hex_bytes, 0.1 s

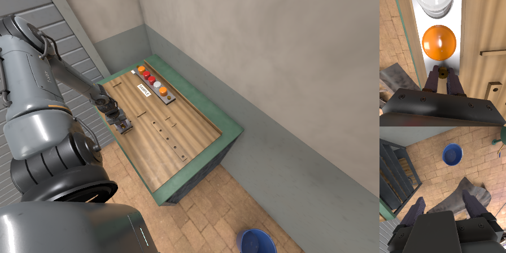R 358 564 -228, 0 100 0, 57 0 -82, 94. L -412 774 436, 0 100 0, 90 0 43, 23. Base. Head 55 61. Camera 831, 0 87 48, 100 0 0

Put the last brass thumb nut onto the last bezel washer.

8008008008008008000008008008008007FFA74CE0800800800800800
